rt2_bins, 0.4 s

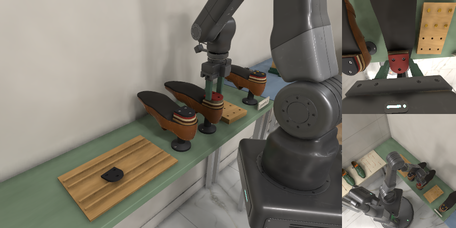R 243 -307 159, 0 0 -100, -62 -78 0, 53. Camera 305 464 519, 10 -86 -50, -99 -12 0

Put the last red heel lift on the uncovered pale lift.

0 128 129 124 128 128 128 155
